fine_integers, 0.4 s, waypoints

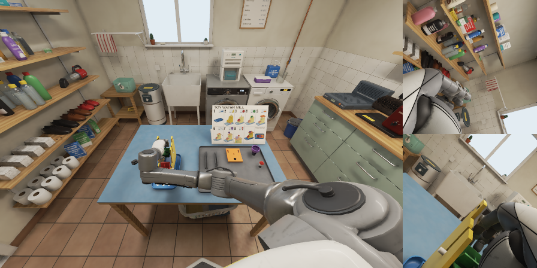R 721 -62 967, 30 -25 -92, 85 -37 38, 54, tips 13 16 134, 25 85 135, 7 86 135, -11 87 131. L 508 353 1468, 69 -71 16, -72 -64 26, 104, tips 9 10 133, 25 -112 135, 6 -113 135, -11 -113 131. Base. Head -26 41. Camera 131 -34 1578, 68 -33 -65, -43 -90 0
72063,-6240,96685,23174,14859,1728,5377,1289,1568,13360,2489,8541,13502,656,8589,13513,-1112,8659,13122,50820,35295,146842,15902,-4323,16699,10370,877,989,13310,2491,-11246,13485,650,-11255,13531,-1138,-11318,13131,0,0,0,-4479,7104

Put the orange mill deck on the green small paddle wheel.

71736,-6170,97695,23174,14859,1729,6162,1196,1108,13360,2489,9141,13502,656,9089,13513,-1112,9158,13122,50813,35303,146839,15901,-4337,16707,10370,877,989,13310,2491,-11246,13485,650,-11255,13531,-1138,-11318,13131,3,0,-1,-4452,7110
